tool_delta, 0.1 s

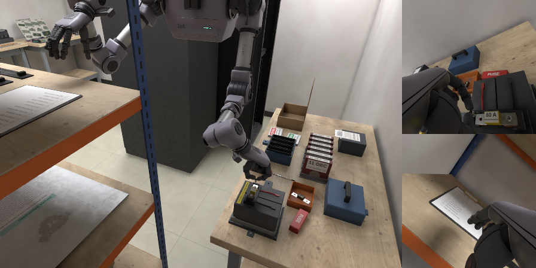R -408 212 833, -11 97 -23, -33 -26 -91, 96, tips 15 -12 123, 26 105 124, 5 106 125, -16 106 122, -40 102 103. L 199 609 688, 0 100 0, -100 0 -8, 0, tips 15 -36 108, 21 -54 110, 5 -44 63, -12 -43 56, -28 -40 51. Base. Camera 755, 0 52 85, 100 0 0

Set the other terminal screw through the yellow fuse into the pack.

R500500500 L500499505500500500500t502493497i499507496m500500500r500500500l500500500 B500500500
